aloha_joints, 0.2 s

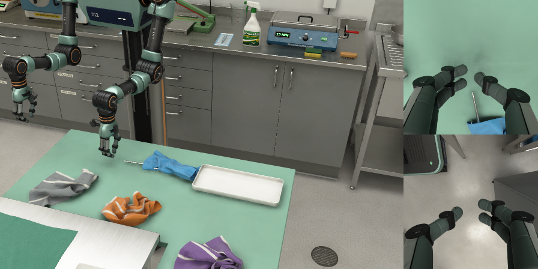R joints 13 -2 95 -2 -108 0, 481 -233 936, 0 0 -100, 100 0 0, 22, tips 0 -21 145, 12 19 146, -12 19 147. L joints 15 -5 84 -4 -98 -2, 499 202 889, 0 0 -100, -100 4 0, 10, tips 0 14 145, 12 -13 147, -12 -13 146. Torso joints 861. Base. Camera 1627 1080 1884, -77 -33 -55, -40 91 1
[0.255, -0.081, 1.459, -0.078, -1.713, -0.034, 0.08, 0.000, 0.014, 0.145, 0.012, -0.013, 0.147, -0.012, -0.013, 0.146, 0.220, -0.032, 1.664, -0.034, -1.884, -0.005, 0.18, 0.000, -0.021, 0.145, 0.012, 0.019, 0.146, -0.012, 0.019, 0.147, 0.861, 0.000, 0.000, 0.000]

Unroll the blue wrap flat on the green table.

[0.254, -0.079, 1.460, -0.075, -1.713, -0.034, 0.08, 0.000, 0.014, 0.145, 0.012, -0.013, 0.147, -0.012, -0.013, 0.147, 0.219, -0.034, 1.665, -0.038, -1.884, -0.006, 0.18, 0.000, -0.020, 0.145, 0.012, 0.019, 0.146, -0.012, 0.020, 0.147, 0.861, -0.001, 0.000, 0.000]
